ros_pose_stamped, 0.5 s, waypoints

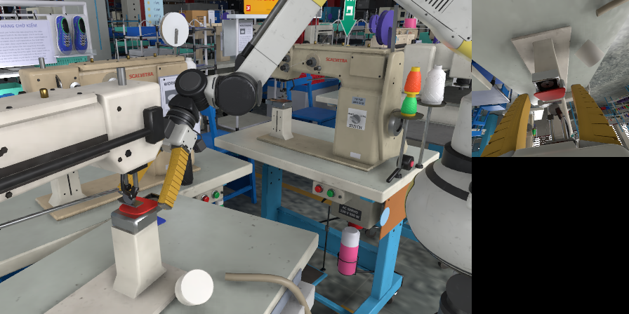R 496 507 972, -18 68 -71, -97 -26 0, 85. Camera -91 836 1308, 66 -66 -36, -71 -71 0
pose: {position: {x: 0.4962, y: 0.5072, z: 0.9724}, orientation: {x: -0.733, y: 0.563, z: 0.302, w: 0.233}}
gripper: {position: 0.0852}

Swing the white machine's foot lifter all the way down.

pose: {position: {x: 0.5162, y: 0.4437, z: 1.0028}, orientation: {x: -0.727, y: 0.554, z: 0.323, w: 0.247}}
gripper: {position: 0.0850}
